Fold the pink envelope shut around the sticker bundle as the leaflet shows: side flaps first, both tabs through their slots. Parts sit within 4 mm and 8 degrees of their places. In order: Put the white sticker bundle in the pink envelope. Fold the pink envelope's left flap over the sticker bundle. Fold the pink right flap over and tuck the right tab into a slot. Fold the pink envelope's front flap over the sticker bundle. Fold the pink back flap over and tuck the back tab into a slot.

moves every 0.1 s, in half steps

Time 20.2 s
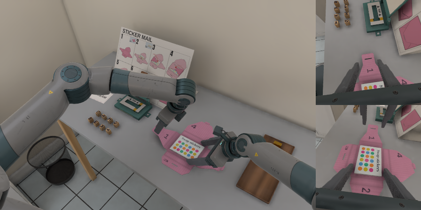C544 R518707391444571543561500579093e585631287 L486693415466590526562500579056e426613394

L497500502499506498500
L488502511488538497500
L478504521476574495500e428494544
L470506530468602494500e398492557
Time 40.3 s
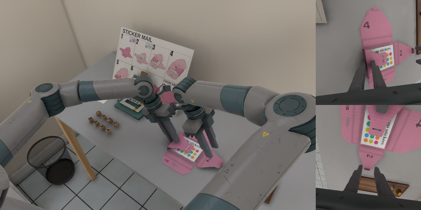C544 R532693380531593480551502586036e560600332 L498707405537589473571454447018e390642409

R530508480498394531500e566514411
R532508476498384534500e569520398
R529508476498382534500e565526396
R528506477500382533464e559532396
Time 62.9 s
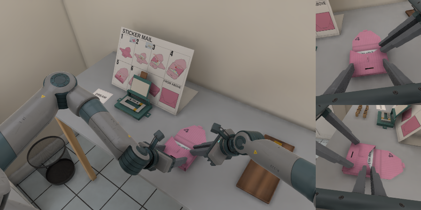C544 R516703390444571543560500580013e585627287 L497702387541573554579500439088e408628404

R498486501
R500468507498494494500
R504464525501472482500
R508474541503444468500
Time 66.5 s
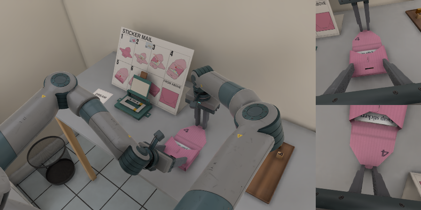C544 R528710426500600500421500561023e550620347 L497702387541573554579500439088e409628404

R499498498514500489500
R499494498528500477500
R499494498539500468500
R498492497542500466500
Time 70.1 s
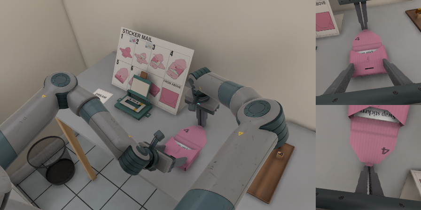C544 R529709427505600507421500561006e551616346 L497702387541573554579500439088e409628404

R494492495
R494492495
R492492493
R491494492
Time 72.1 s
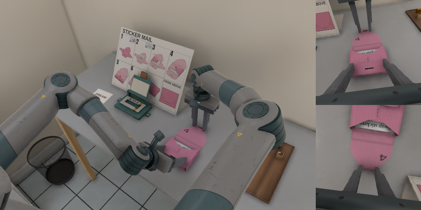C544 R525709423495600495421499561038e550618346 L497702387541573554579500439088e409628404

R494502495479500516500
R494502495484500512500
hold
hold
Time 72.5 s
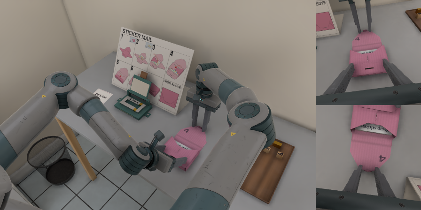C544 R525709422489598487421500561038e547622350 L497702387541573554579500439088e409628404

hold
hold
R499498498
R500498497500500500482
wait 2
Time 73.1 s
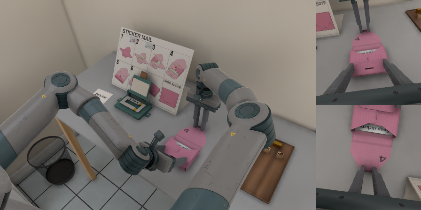C544 R525709422489598486421500561023e547622350 L497702387541573554579500439088e409628404

hold
R499496498502500499496
R499484498512500489500
R498470497524500479500e527446470
R496458495534500472500
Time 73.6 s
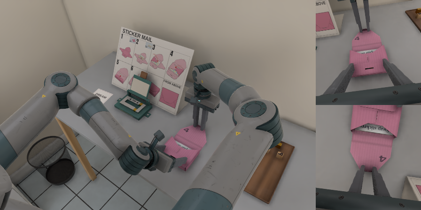C544 R525706422496600495421500561023e549618347 L497702387542573554579500439088e409628404

R494452492537500470500
R492452489539500468500
R488452487540498470500
R486454485538498471500
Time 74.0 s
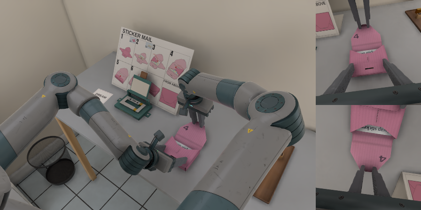C544 R524699421514597518421500561023e554606340 L497702387542573554579500439088e409628404

R484454482538498471500
R482456479534500472500
R479456476531500474500
R475458474524500479500
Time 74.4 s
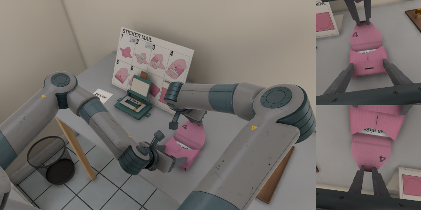C544 R521692417529588537421500561023e555598336 L497702387542573554579500439088e409628404

R474462472519500486500
R479474478511500492500
R488484487505500496513
R494494495
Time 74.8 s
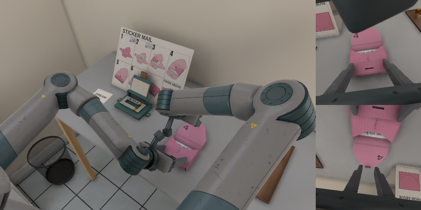C544 R519688414533584543421500561036e554594335 L497702387542573554579500439088e409628404

hold
hold
R500500500500506503500e494498505
R509504508498536514500
R519506516496570528500
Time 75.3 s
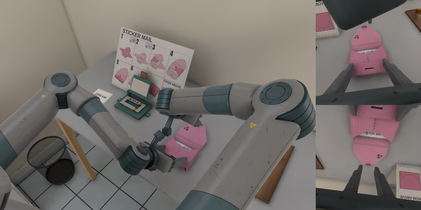C544 R519688414533585541425498566036e553594336 L497702387542573554579500439088e409628404

R525508524493596540500
R525510526491608544500
R522510526492612546500e481536534
R519510526492614546464
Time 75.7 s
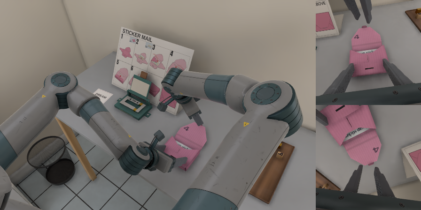C544 R523690418529594517475490596036e551599341 L497702387542573554579500439088e409628404

R519508528494614545500
R517506530494610545500
R514512529494600542500
R512520526495586536500
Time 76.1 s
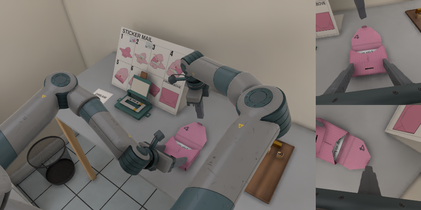C544 R527692423508600500539497592000e549606345 L497702387542573554579500439088e409628404

R508534517497558522500
R503548508
R500558503
R498560501
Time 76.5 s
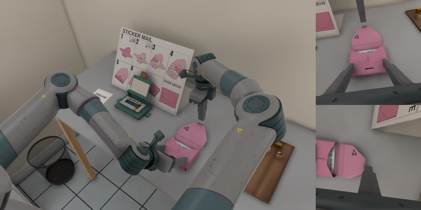C544 R528698425498600497561504579000e549613346 L497702387542573554579500439088e409628404

R497544500
hold
hold
hold
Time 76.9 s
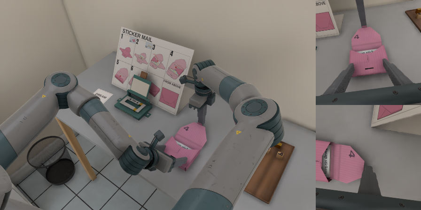C544 R528705426498600497561503579000e549617347 L497702387542573554579500439088e409628404

hold
R496514495484500512500
R494526492472500523500
R490526490474500522500
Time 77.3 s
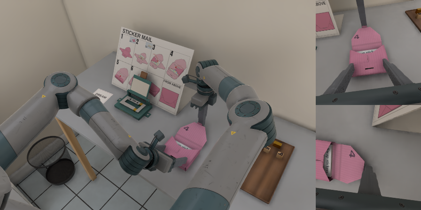C544 R527707425491599488561515578000e546620350 L497702387542573554579500439088e409628404

R489514488485500514500
R489496488494500505500
R490484490
R489470488498500501500
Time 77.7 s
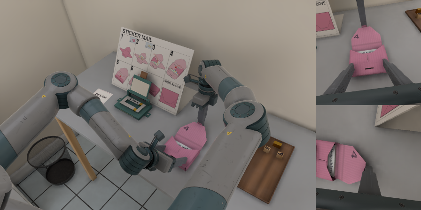C544 R526708424487598484560521577000e544623352 L497702387542573554579500439088e409628404

R485460484497500502500
R482454479
R478456474e510468487
R474460469
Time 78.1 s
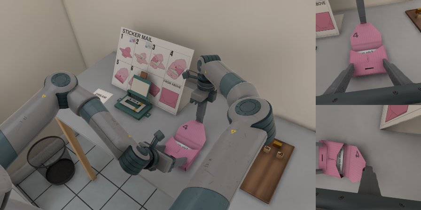C544 R524700421486598483560522577000e546619350 L497702387542573554579500439088e409628404

R471466464
R467480460502500499500
R468490461505500496500
R468500461511500492500
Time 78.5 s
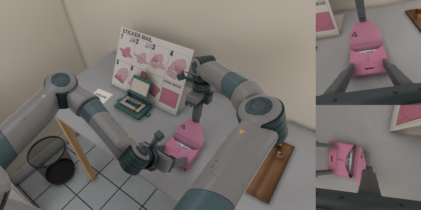C544 R519697414488598484560520578000e550614346 L497702387542573554579500439088e409628404

R471502464518500484500
R474504469526500478500
R478504474532500473500
R480508477537500470500
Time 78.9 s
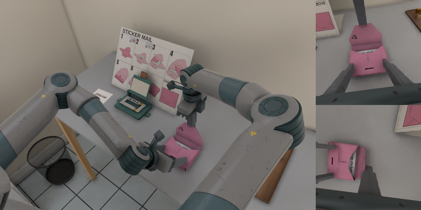C544 R516697410498600497561504579000e555608339 L497702387542573554579500439088e409628404

R483504480540500467500
R484504482543500468500
R485504484540500470500e494468495
R488504487529500478500e490480503
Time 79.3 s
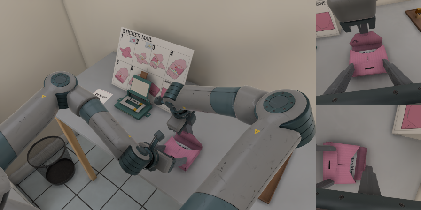C544 R513698407518596523559471575000e557601336 L497702387542573554579500439088e409628404

R492502493
hold
hold
hold
hold
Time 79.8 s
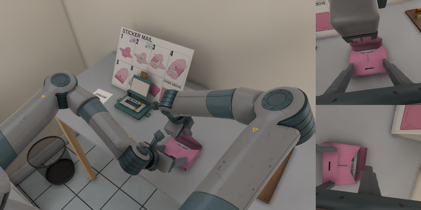C544 R513698406521594527558466574000e556599336 L497702387542573554579500439088e409628404

R490502490482500513500
R483504480464500529531
R480506477450500540500
R480512477445500544540
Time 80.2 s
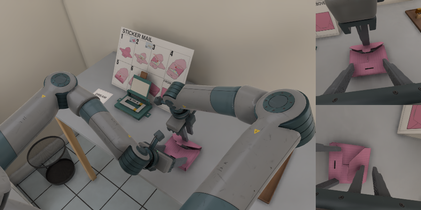C544 R512699404513598516560480577024e557602336 L497702387542573554579500439088e409628404

R485512486446500545527
R487516490445500546500
R491522494446500545500
R492524496450500543500
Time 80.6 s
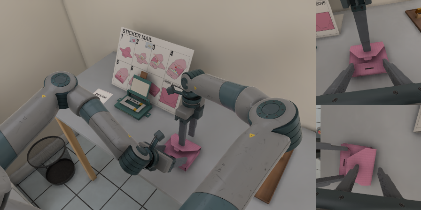C544 R510702402485597480560525576058e554613342 L497702387541573554579500439088e409628404

R490516493464500532500
R487504490
R486494485
R486490485498500501500
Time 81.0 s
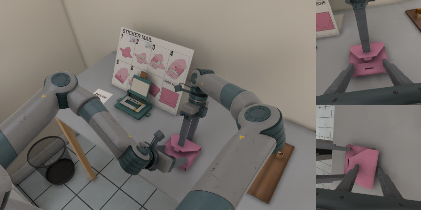C544 R508704401472589464555545570058e551621346 L497702387541573554579500439088e409628404

R489492486503500498500
R488494487508500491500
R489496488515500486500e512468483
R488498487519500486500
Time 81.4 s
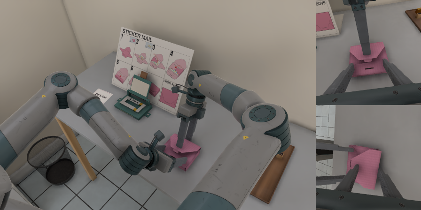C544 R507703399475591468556540572058e553618344 L497702387541573554579500439088e409628404

R489498488519500486500
R489498488516500488500
R493498490
R495498494505500496500
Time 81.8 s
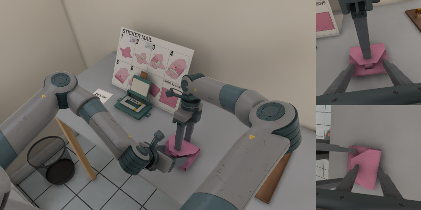C544 R505703397482596477559529576058e556613340 L497702387542573554579500439088e409628404

hold
hold
hold
L497502500
L497498500
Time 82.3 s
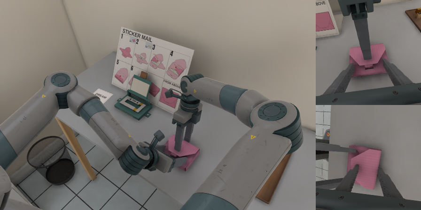C544 R505703397482596478559528576058e556613340 L497702387541573554579500439088e409628404

L498498501
L500498503
R496500498504500495500 L498502501
R495500496508500491500 L498508501
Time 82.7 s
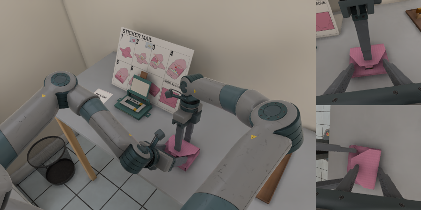C544 R505703397483596479559527576058e556613340 L497702387541574553579500439088e408627404

hold
hold
hold
hold
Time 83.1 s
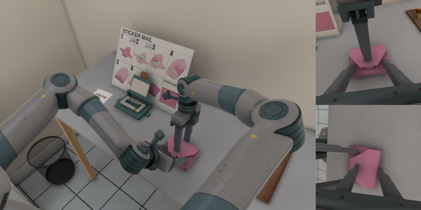C544 R505703396486597482560523577058e556611339 L497702387541574554579500439088e408628404

L497508500
hold
hold
R500500500
hold
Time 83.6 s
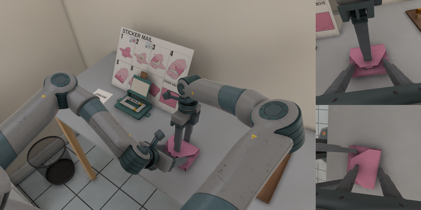C544 R505703396486597482560523577058e556611339 L497702387541573554579500439088e408628404

hold
hold
R497498500502500499500
hold
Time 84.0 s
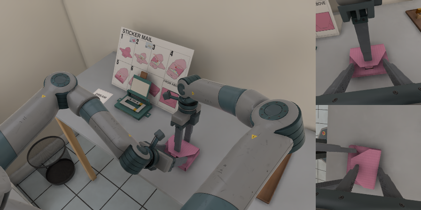C544 R505703396486597482560523577058e556611339 L497702387541573554579500439088e408628404

R497500500506500495500
R499502498511500492500
R498504497516500488500
R498504497516500488500
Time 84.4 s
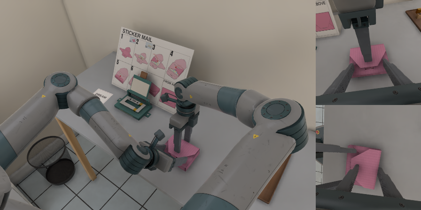C544 R505704396491599488561515578058e557610338 L497702387541573554579500439088e408628404

R496502498514500489500
R496502498511500492500
R496502498511500492500
R496504498508500491500
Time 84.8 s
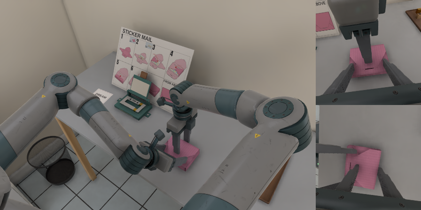C544 R505704396495600495561507579058e557607337 L497702387541573554579500439088e408628404

hold
R497504500503500498500
R497504500502500499500
hold
hold
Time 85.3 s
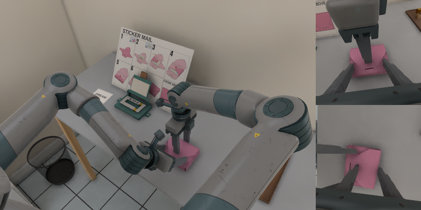C544 R505704396498600498561503579058e557606337 L497702387541573554579500439088e408628404

hold
R500484500e496488501 L496490498
R502464503 L495470496
R507436510 L491446492
R510418513502500499515 L487426482500500500510e494448499
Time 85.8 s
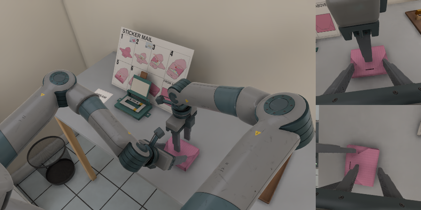C544 R505701397498600497561503579058e557603336 L497700387541574553579500439088e408625404

R512406516 L483416478e496442498
R513404518500500500540 L480412477500500500532e492434496
R516402521500500500537 L480410477
R513408520 L478416477
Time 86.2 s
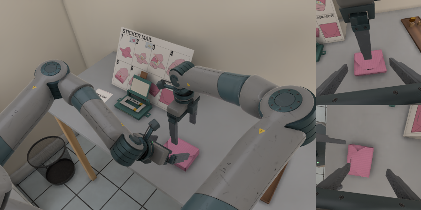C544 R508685400498600498561503579110e557596334 L495685384541574553579500439128e407615404

R508432514 L484438482
L490466490
hold
R500496500
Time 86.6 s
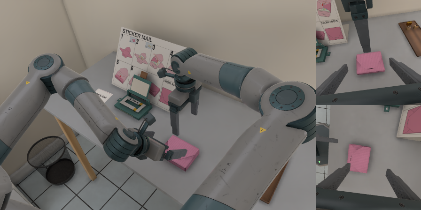C544 R509676402498600498561503579110e556593333 L493677381541574553579500439128e406610403

hold
hold
hold
hold
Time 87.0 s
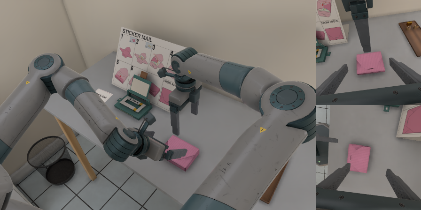C544 R510676402498600498561503579110e556593333 L493677382541574553579500439128e406610403

hold
hold
hold
hold
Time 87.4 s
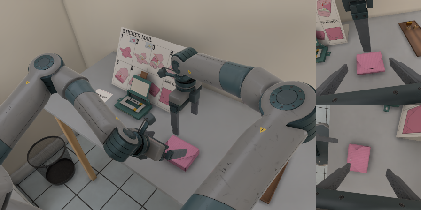C544 R510676402498600498561503579110e556593333 L493677382541574553579500439128e406610403

done
